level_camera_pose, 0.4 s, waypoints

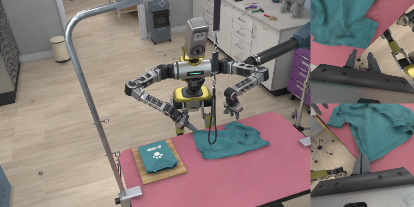R 150 1267 1508, 74 64 -21, -27 0 -96, 2. L 412 1222 1566, 23 96 19, -63 0 77, 33. Base. Camera 2189, -4 57 82, 100 8 0
R538817627574564479473500404002 L603806641523596519437500577033 B500500500

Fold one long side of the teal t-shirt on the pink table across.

R538817627574564479472500404001 L603811643523596519436500577033
